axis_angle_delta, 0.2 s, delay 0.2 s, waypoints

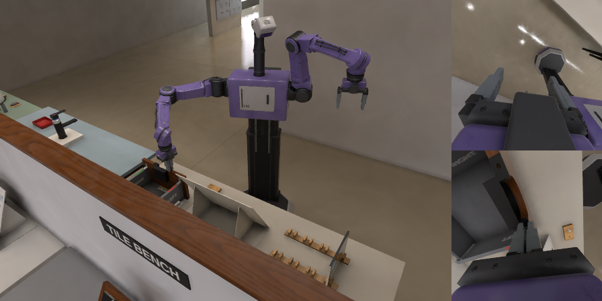R 540 -393 173, 0 0 -100, -86 52 0, 8. L 346 465 498, 0 0 -100, 0 -100 0, 94. Base. Camera 1714 299 1157, -79 -25 -56, -26 96 -6

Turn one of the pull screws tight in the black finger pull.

right position: 0.0 0.1 0.1; rotation: 0.00 0.00 -1.00 32.6; gripper: 0.0
left position: 0.0 0.0 0.0
base: -0.1 0.0 0.0
